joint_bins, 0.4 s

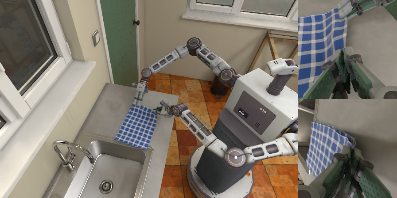R joints 45 98 -69 91 153 -40 10, 544 -584 957, 63 46 -62, -50 -37 -78, 4. L joints 65 -17 -83 71 47 -49 46, 467 -437 973, 27 -70 -66, -76 -58 31, 3. Torso joints 363. Camera 974 276 2090, -35 -56 -75, -85 52 1

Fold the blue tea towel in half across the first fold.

146 146 97 139 151 131 105 0 123 125 121 137 116 128 139 11 128
